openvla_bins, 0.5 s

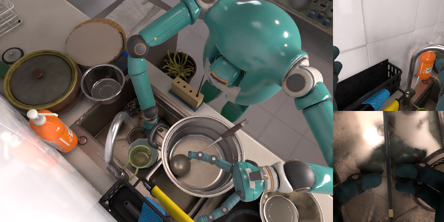R -80 96 1305, -1 41 91, -67 67 -31, 16, tips 0 -17 130, 12 16 131, -12 16 131. L 75 176 558, -100 10 -1, -9 -89 45, 126, tips 0 75 145, 12 -74 147, -12 -74 147. Base. Camera 1228, 4 -42 -91

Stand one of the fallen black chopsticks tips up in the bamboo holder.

128 128 128 128 128 128 10 128 132 128 128 124 128 128 123 128 128 128 128 128 128 128 255 128 128 128 128 128 128 128 128 128 128 128 128
